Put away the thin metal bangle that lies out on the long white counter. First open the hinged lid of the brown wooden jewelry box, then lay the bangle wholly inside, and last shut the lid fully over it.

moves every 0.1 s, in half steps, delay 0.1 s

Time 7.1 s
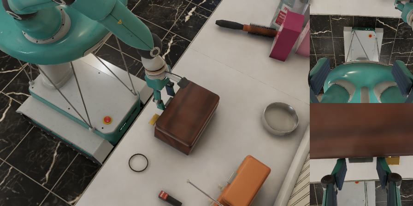C559 R516750403525596485447500415046e454640411 L518671455500600500448500414096e489619520

hold
hold
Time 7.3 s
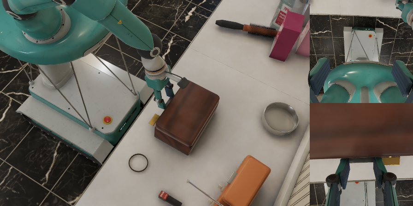C559 R516750403525596485447500415040e454640411 L518671455500600500448500414096e489619520

hold
R500494500
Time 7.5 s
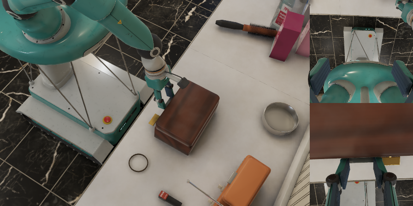C559 R516750403525596485447500415040e454640411 L518671455500600500448500414096e489619520

R500486500
R503472499
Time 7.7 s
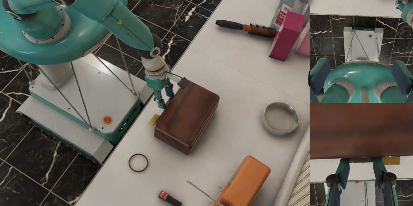C559 R516749403524596485447500415040e454639412 L518671455500600500448500414096e489619520

R506454496502500501500
R512440492
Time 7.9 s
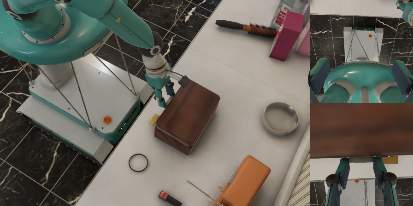C559 R516745403523596485447500415040e452638412 L518671455500600500448500414096e489619520

R523430486501502503500
R533424479501500503500
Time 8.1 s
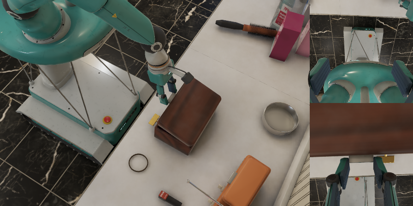C559 R518738402522597486447500415040e451635414 L518671455500600500448500414096e489619520

R541426474504500502500
R550434469
